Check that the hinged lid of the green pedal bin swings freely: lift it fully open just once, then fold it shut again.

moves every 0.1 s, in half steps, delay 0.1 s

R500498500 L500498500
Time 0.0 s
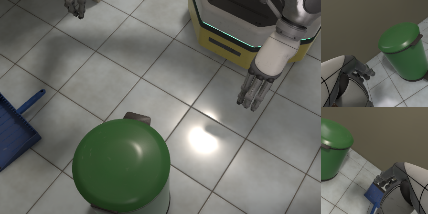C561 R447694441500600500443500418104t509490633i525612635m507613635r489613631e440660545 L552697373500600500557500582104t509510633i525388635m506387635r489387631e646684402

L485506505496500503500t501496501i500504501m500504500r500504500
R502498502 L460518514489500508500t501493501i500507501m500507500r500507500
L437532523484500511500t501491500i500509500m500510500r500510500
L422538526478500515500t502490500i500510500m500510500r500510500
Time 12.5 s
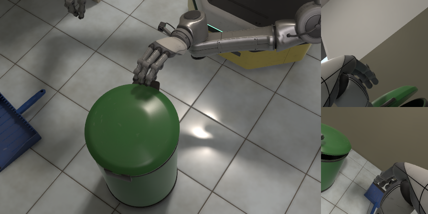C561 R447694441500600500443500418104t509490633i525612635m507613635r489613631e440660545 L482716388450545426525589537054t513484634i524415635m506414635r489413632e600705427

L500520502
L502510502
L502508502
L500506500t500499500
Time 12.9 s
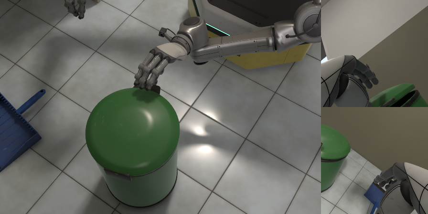C561 R447694441500600500443500418104t509490633i525612635m507613635r489613631e440660545 L483721388450545426526589537054t513485634i524415635m506414635r489413632e600705428

L500504500
L502504500
L502506500t500498500
L500506500
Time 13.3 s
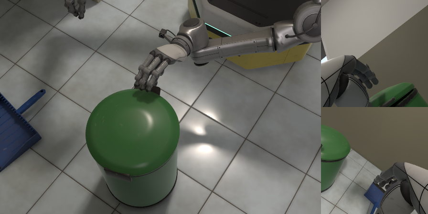C561 R447694441500600500443500418104t509490633i525612635m507613635r489613631e440660545 L482723388450545426526589537054t513485634i524415635m506414635r489413632e600705428

L500506500
L502504500
L502504500
Lt500500501
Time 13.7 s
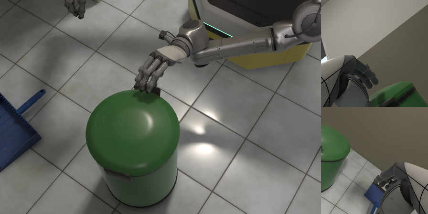C561 R447694441500600500443500418104t509490633i525612635m507613635r489613631e440660545 L482724388450545426526589537053t513483634i524415635m506414635r489413632e599706429

Lt500501500
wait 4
L500498500
hold
L500498500
hold
hold
L494498491
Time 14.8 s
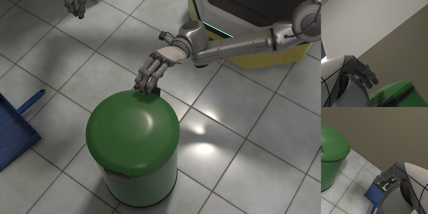C561 R447694441500600500443500418104t509490633i525612635m507613635r489613631e440660545 L482725388450545426526589537054t513484634i524415635m506414635r489413632e599705429

L488498480
L487496468
L489498453
L485500438t501496500
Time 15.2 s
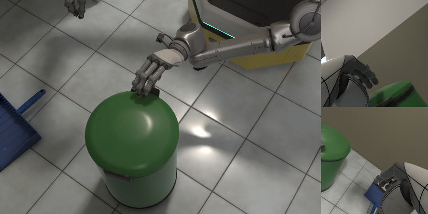C561 R447694441500600500443500418104t509490633i525612635m507613635r489613631e440660545 L480724384450546427526589538057t512487634i524415635m506414635r489413632e596703427

L484498432
L487498433t501496500
L489498443t501496500
L489496457t501495500
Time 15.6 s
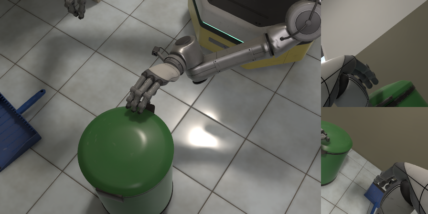C561 R447694441500600500443500418104t509490633i525612635m507613635r489613631e440660545 L477725372450546426526589538056t513486634i524415635m506414635r489413632e592699424

L494496469
L496496482t501495500
Lt501494500
hold
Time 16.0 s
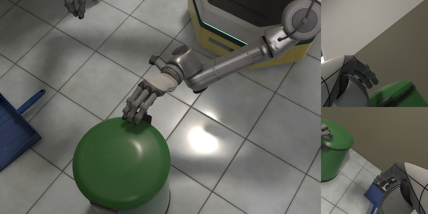C561 R447694441500600500443500418104t509490633i525612635m507613635r489613631e440660545 L475725365450546427526589538055t513486634i524415635m506414635r489413632e588696422

Lt501494500
L502498502t501496500i500497500m500498500r500498500
L508502521t500499500i500494500m500495500r500495500
L515504546t499505500i500491500m500492500r500491500
L525504573t498512500i500490500m500490500r500490500
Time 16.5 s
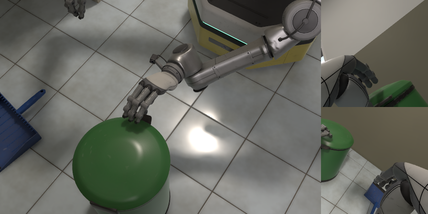C561 R447694441500600500443500418104t509490633i525612635m507613635r489613631e440660545 L477725370450546426526589538060t513485634i524409635m506409635r489408632e591698424

L530498586t498514500i500490500m500489500r500490500e539534521
L530492590e537532523
L530488586e534530526
L525486573t500502500e527524523
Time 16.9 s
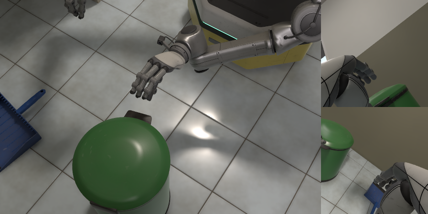C561 R447694441500600500443500418104t509490633i525612635m507613635r489613631e440660545 L483724388450546427526589538084t510499634i525399636m506398635r489398632e599706429

L519486553
L512490528
hold
hold
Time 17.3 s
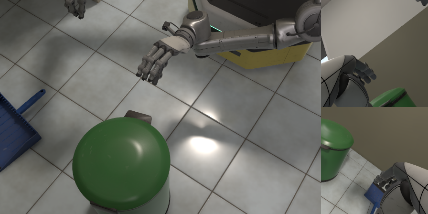C561 R447694441500600500443500418104t509490633i525612635m507613635r489613631e440660545 L485723396450546426526589537085t510500634i525399636m506398635r489398632e602708431

L500498500
hold
hold
hold
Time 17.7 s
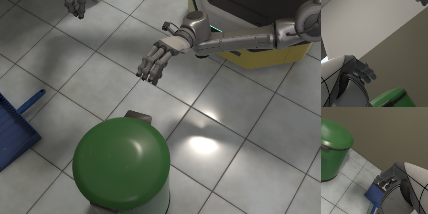C561 R447694441500600500443500418104t509490633i525612635m507613635r489613631e440660545 L485723396450545426526589537085t510500634i525399636m506398635r489398632e602708431

hold
hold
hold
hold
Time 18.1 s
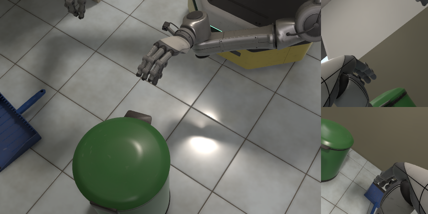C561 R447694441500600500443500418104t509490633i525612635m507613635r489613631e440660545 L485723396450545426526589537085t510500634i525399636m506398635r489398632e602708431

done
